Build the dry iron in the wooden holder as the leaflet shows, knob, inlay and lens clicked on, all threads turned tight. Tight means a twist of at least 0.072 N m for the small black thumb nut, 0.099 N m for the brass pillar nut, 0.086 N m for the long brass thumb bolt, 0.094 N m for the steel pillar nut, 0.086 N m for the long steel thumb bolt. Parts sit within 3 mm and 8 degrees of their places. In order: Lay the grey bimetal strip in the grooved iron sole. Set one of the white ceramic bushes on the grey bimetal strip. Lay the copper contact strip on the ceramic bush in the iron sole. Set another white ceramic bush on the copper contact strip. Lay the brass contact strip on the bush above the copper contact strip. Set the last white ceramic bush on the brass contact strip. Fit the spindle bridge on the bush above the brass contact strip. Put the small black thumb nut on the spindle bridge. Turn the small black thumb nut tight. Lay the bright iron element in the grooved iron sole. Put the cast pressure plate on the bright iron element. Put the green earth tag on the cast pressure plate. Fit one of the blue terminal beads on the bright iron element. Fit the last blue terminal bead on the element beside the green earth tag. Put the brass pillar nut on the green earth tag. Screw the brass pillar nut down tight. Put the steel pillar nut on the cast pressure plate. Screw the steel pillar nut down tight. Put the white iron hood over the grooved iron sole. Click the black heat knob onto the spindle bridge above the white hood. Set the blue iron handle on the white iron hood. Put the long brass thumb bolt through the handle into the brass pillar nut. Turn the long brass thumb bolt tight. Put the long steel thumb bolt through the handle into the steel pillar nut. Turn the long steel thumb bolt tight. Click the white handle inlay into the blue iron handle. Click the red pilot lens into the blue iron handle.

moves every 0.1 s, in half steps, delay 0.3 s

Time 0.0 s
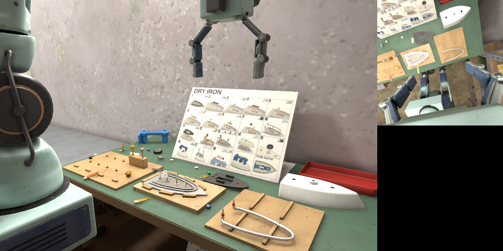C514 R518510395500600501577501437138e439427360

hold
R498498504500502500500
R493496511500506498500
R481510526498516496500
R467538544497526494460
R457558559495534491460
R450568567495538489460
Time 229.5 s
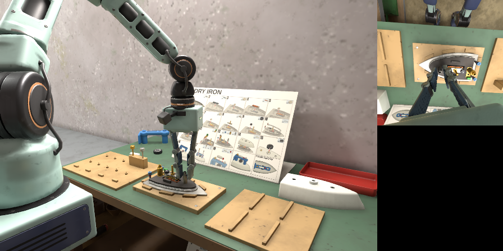C514 R494575423500600500403500526019e431445407

R500500500500386500500
R500500500500384500500
R502500500502384500500
R500500500500386500500e521492478
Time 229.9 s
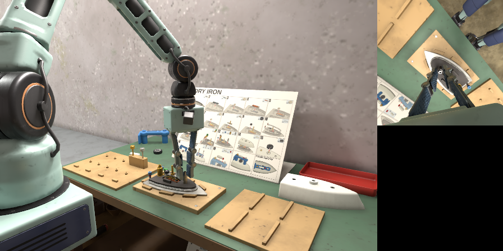C514 R494575422500600500414500450018e438441400

R500498500500386500500
R498500500500386500500
R500500498500384500500
R500500500500384500500
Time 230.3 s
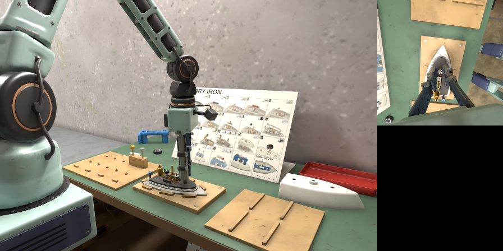C514 R494575422500600500485500401018e443438394

R500500500500386502500
R500500500500386500500
R500500500500386500500
R500500500500384500500
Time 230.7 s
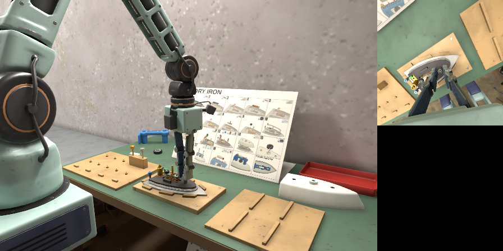C514 R494575422500600500567500425019e448437389

R500500500500386500500
R500500500500384500500
R500500500500384500500e514500487
R500500500500386500500
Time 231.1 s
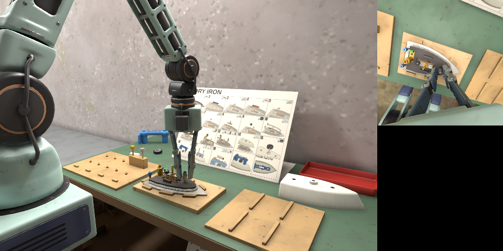C514 R494575422500600500600500504019e453436384

R498500500500386500500
R500500498500384500500
R500500500500388500500
R500500500500398500500
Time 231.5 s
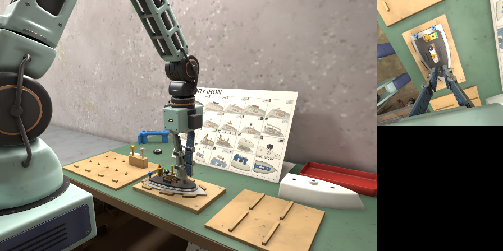C514 R494575422500600500560500580018e457436381

R500500500500416500481
R500500500500452500500
R500500500500484500500
hold
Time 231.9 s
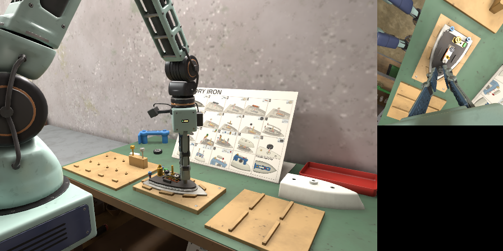C514 R494574422500600500490500599019e461437377

hold
hold
R500500500500506500500
R500500500500536500500
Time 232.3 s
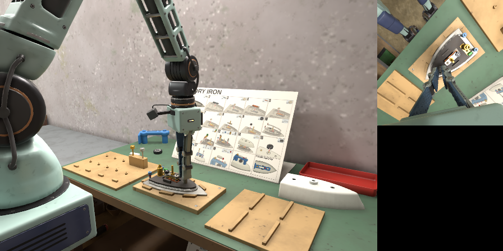C514 R494575422500600500460500592012e462437376

R500500500500570500500
R500500500500594500500
R500500500500608500500
R500500500500614500500
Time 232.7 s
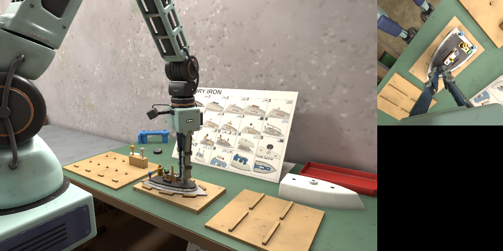C514 R494575422500600500471500596011e462437376

R500500500500616500500
R500500500500616500500
R500500500500614500500
R500500500500614500500e475500525
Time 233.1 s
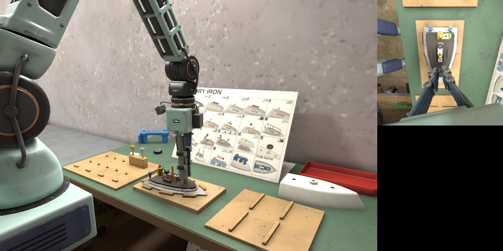C514 R494575422500600500548500588011e458436380

R500500500500614500500
R500500500498614500500
R500500500498616500500
R500500500500616500500
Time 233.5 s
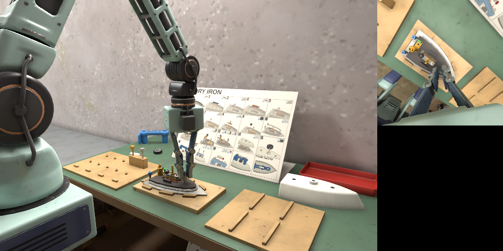C514 R494575422499600501598500519011e454436384

R500500500500614500500
R500500500500616500500
R500500500500614500500
R500500500500616500500
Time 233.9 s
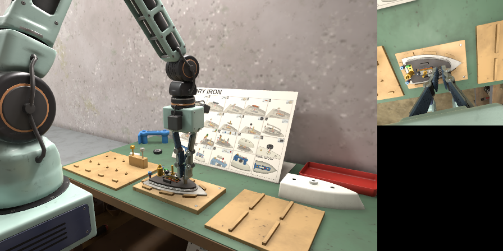C514 R494575422500600500577501437011e449437389

R500500500500614500500
R500500500500614500500
R500500500500616500500
R500500500498616500500e468516533
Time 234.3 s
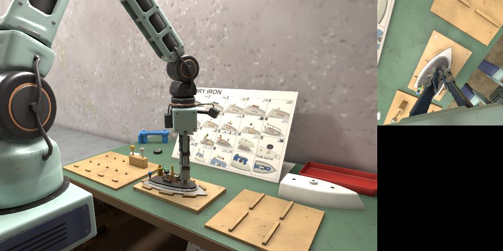C514 R494575422499600501499501400011e445438393

R500500500498616500500
R500500500498616500500
R500500500500612500500
R500500500500602498500
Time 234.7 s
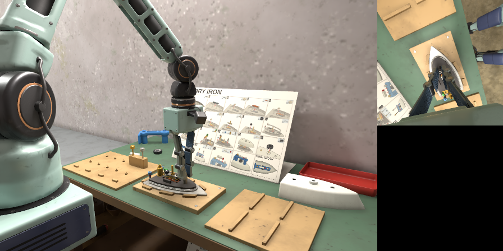C514 R494575422499600501422500437011e439440399

R500500500498584498500
R500500502498550500500
R500500500500516500500
hold
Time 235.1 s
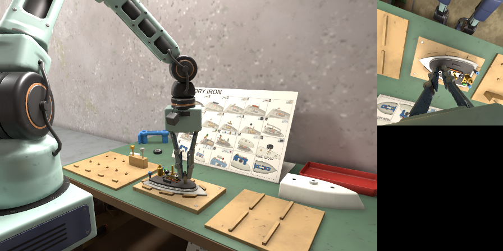C514 R494575422499600501400499506011e433444405

hold
R500500500500500500510
R500500500500500500507
hold
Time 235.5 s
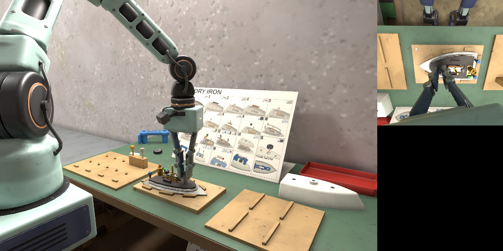C514 R494575422500600501407500537011e431445407

hold
R500500500500482500500
R500500500500450500500
R500500500500422500500
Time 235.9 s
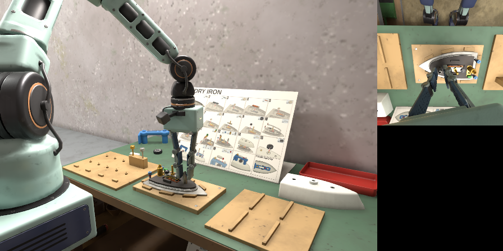C514 R494575422500600501407500537019e431445407

R500500500500404500500e523486478
R500500500500394500500
R500500502500392500500
R500498500500392500500
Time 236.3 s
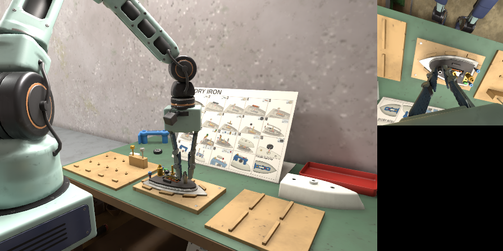C514 R494575422500600501400500504019e434443404

R500498500500392500500
R500500500500392500500
R500500500500392500500
R500500500500392500500
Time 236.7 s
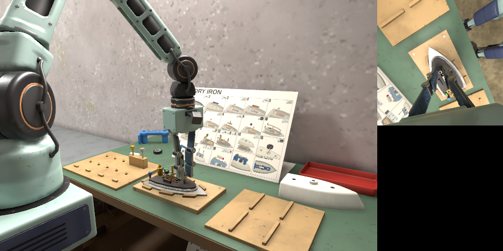C514 R494575422500600500429500429019e439440399

R500500500500394500500
R500500500500392500500
R500500500500392500500
R500500498500394500500
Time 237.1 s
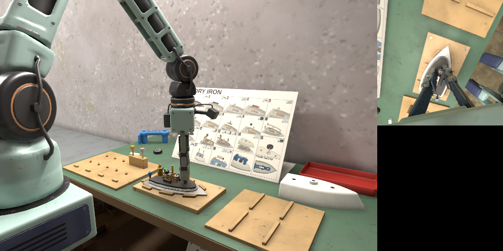C514 R494575422500600500504500400019e445438393

R500500500498394500500
R500500500498394500500e514500487
R500500500500392502500
R500500500500392502500
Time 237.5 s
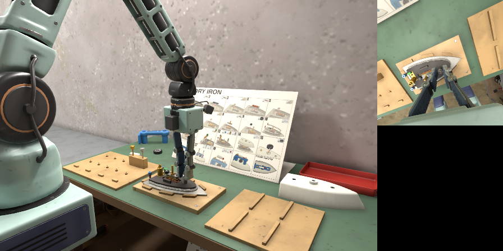C514 R494575422500600501576500435019e449437388

R500500500500392500500
R500500500500398500500
R500500500500410500500
R500500500500436500481
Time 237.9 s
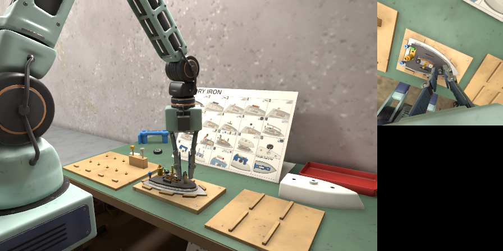C514 R494575422500600500599500512019e453437385

R500500500500472500500
hold
hold
hold
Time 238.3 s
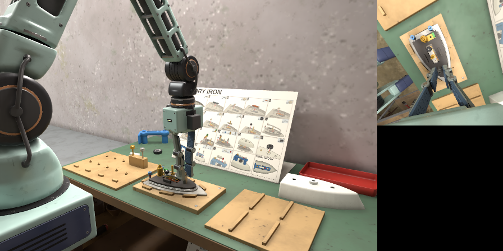C514 R494575422500600500571500570018e457437381

hold
R500500500500518500500
R500500500500550500500
R500500500500578500500
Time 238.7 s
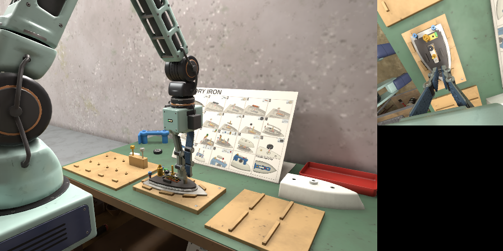C514 R494575422500600500569500572011e457437381

R500500500500596500500
R500500500500604500500
R500500500500608500500e477500524
R500500500500608500500
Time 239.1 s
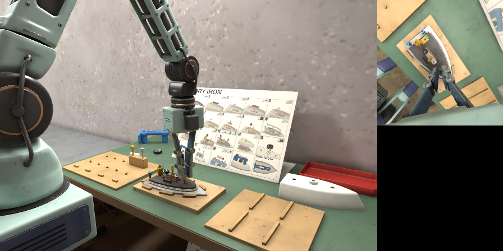C514 R494575422500600500585500552011e455437383

R500500500500610500500
R500500500500608500500
R500500500500606500500
R500500500500608500500
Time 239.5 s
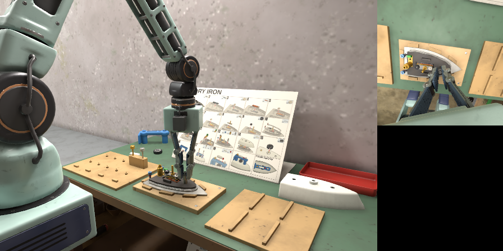C514 R494575422499600500594501465011e451437387

R500500500500608500500
R500500500500608500500
R500500500500608500500
R500500500500608500500
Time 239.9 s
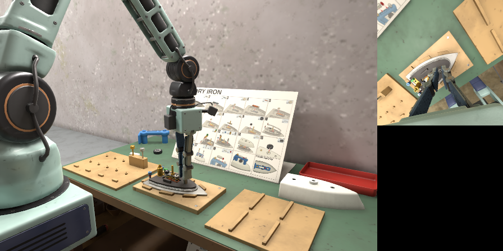C514 R494575422499600501538501408011e447438391

R500500500500608500500e471512529
R500500500500610500500
R500500502498608500500
R500500500498608500500
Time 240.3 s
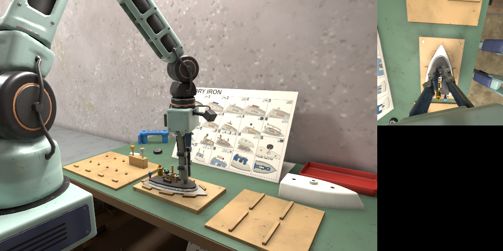C514 R494575422499600501458500409012e442439396

R500500500500610500500
R500500500500602500500
R500500500500590500500
R500500500500564498500
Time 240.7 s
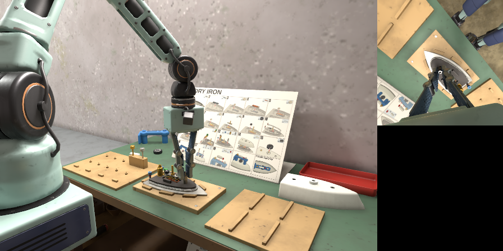C514 R494575422499600500405500469012e436442403

R500500500500530500500
hold
hold
hold
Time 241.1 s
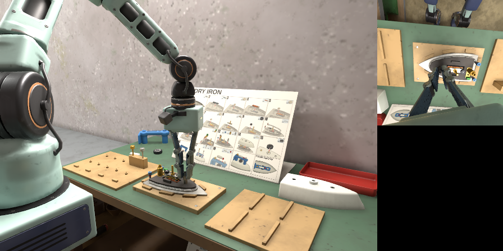C514 R494575423500600501405499530012e431445407

hold
hold
R500500500500498500510
R500500500500498500508
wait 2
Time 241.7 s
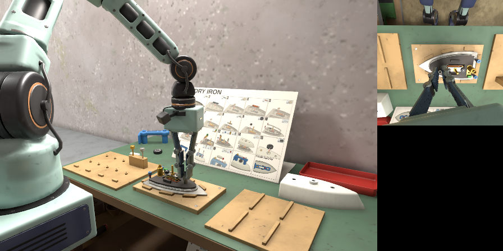C514 R494575423500600501407499537011e431446408

R502484498
R504456498
R518450498
R547470495500502500500
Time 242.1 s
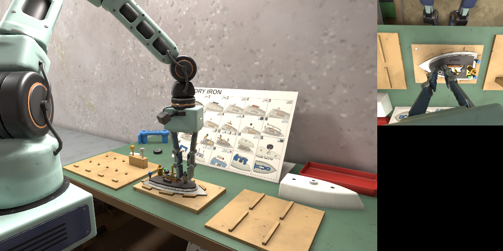C514 R494575423500600501407499536019e431446408

R577490493498502500516
R600498491500502500500
R612500489500502500500
R616500487500502500500
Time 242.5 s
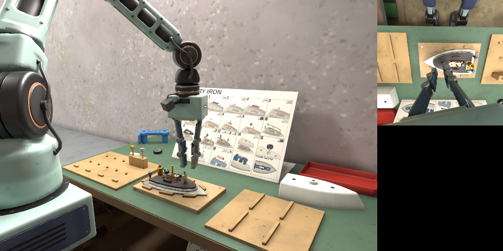C514 R499566422500600501407500537019e431443405

R616500489
R616500487500502498500
R614500489e582552507
R616500489502502498500e587556500
